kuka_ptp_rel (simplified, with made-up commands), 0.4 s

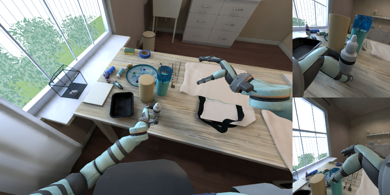R joints -5 84 4 137 19 -22 128, 437 -247 354, 45 76 -47, 88 -27 40, 81, tips 13 -10 103, 18 89 104, 3 90 105. L joints 17 5 -49 94 -14 -54 127, 438 -95 55, 33 -75 -57, -92 -40 0, 59, tips 13 -4 105, 18 -75 106, 4 -75 105. Torso joints 276. Camera 117 -9 632, 60 -6 -80, -9 -100 1

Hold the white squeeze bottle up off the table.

L: PTP_REL {A1 0.24, A2 -0.25, A3 0.08, A4 -0.43, A5 -0.02, A6 0.10, A7 -0.02}
L: GRIP(51.7)
L: SET_thumb({thumb_x -0.1, thumb_y -3.9, thumb_z -0.2})
L: SET_index({index_x 0.0, index_y 3.2, index_z 0.0})
L: SET_middle({middle_x 0.0, middle_y 5.2, middle_z 0.0})
